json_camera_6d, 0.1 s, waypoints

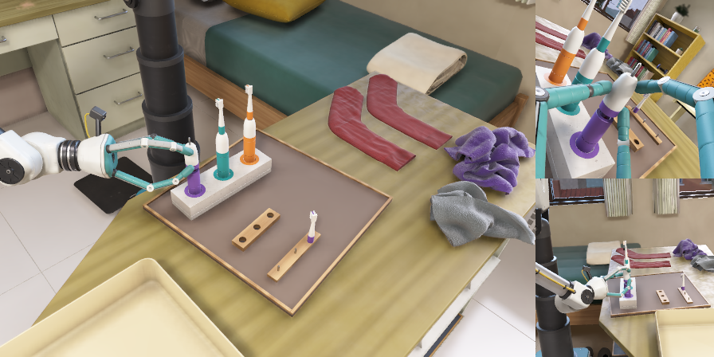R -155 -42 855, 100 1 9, 6 63 -77, 30, tips 0 -23 199, 18 9 198, -19 9 198. Camera 690, 4 -74 -67
{"arm": {"position": [-0.155, -0.042, 0.855], "rotation": [0.065, -0.776, -0.628, 0.064, 0.631, -0.773], "gripper": 0.030, "thumb": [0.000, -0.023, 0.199], "index": [0.018, 0.009, 0.198], "middle": [-0.019, 0.009, 0.198]}}

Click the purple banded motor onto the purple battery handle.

{"arm": {"position": [-0.156, -0.038, 0.859], "rotation": [0.066, -0.775, -0.628, 0.064, 0.632, -0.773], "gripper": 0.014, "thumb": [0.000, 0.001, 0.191], "index": [0.004, -0.010, 0.191], "middle": [-0.008, -0.008, 0.192]}}
